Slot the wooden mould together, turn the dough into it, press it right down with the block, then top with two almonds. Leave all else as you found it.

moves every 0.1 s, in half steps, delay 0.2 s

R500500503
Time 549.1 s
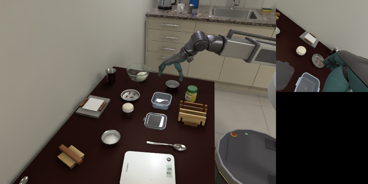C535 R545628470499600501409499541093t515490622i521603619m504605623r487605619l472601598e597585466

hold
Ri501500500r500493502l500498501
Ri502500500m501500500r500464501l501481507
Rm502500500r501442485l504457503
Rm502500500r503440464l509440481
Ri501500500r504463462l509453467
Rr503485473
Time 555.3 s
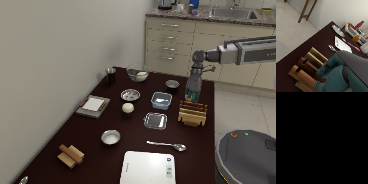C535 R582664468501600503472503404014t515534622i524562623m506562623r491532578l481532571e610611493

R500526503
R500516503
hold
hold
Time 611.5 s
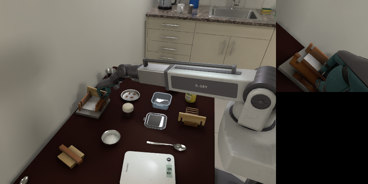C535 R454668478488599504404488524004t515539621i523558622m505556623r492528565l483531557e509617460

hold
R500500500
hold
hold
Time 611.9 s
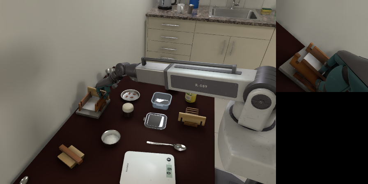C535 R454667478492600503404491526003t515539621i523558622m505556623r492528564l483531556e507616460

R494500502497498492500
R488502501496496485500
R484502502497496482500
R487504503496496485500
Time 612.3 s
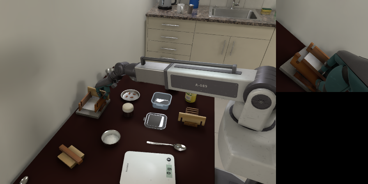C535 R454667478495600502403495525003t515539621i523558622m505556623r492528564l483531556e506615460

R492502503497496490500
R498500501t500514494
hold
hold
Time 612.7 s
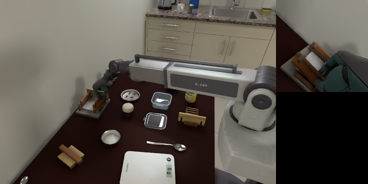C535 R452668478504600500403504523003t515538621i523558622m505555623r492528564l483531556e499614463

R498500501497492500500
R497500502497486500500
R498502504497490500500
R501504502
